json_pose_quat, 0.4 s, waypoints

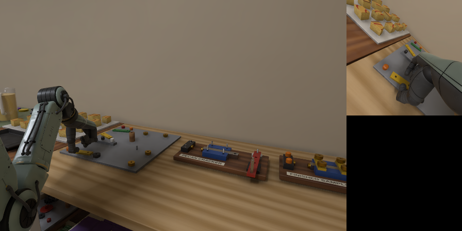R 515 235 25, 0 0 -100, 98 19 0, 17, tips 22 31 129, 23 82 131, 8 52 90, -14 48 80. Base. Camera -17 -432 362, 87 43 -24, 44 -90 0
{"arm": {"position": [0.515, 0.235, 0.025], "rotation": [0.000, 0.637, 0.771, 0.001], "gripper": 0.017, "thumb": [0.022, 0.031, 0.129], "index": [0.023, 0.082, 0.131], "middle": [0.008, 0.052, 0.090], "ring": [-0.014, 0.048, 0.080]}, "base": [0.000, 0.000, 0.000]}

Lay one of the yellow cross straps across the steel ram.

{"arm": {"position": [0.515, 0.236, 0.009], "gripper": 0.016, "thumb": [0.023, 0.032, 0.129], "middle": [0.008, 0.052, 0.089], "ring": [-0.013, 0.048, 0.079]}}
